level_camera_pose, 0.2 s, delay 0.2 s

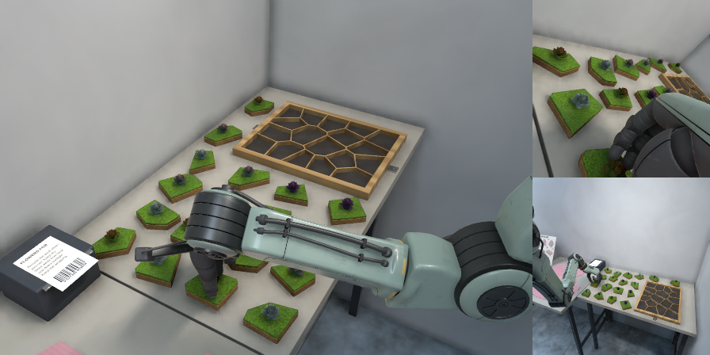R -82 628 568, 0 100 0, -10 0 100, 26, tips 19 31 148, 31 76 150, 8 76 149, -13 48 75. Base. Camera 671, 1 59 80, 100 -2 0
R480657392500600500490500600026t500500500i500500500m500500500r500500500 B500500500

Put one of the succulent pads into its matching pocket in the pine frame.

R481646395500600500490500600011t500506499i499497499m500499500r500502497
